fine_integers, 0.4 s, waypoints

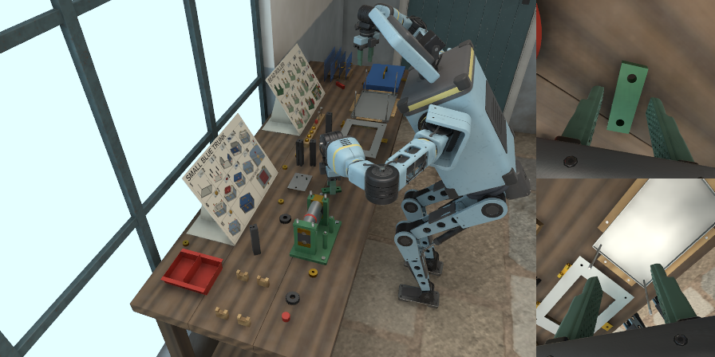R 432 -298 255, 0 0 -100, -57 -82 0, 50. L 407 341 20, -1 0 -100, -43 90 1, 44. Base. Camera 90 1572 1083, 33 -71 -62, -92 -37 -7
43213,-29832,25514,-29957,9342,23,4970,40748,34063,2025,6968,-30492,-32,4412,0,0,0

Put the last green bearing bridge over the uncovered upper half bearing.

43215,-29827,25514,-29956,9342,21,4970,40784,34058,1569,6967,-30509,-21,1112,11,18,0
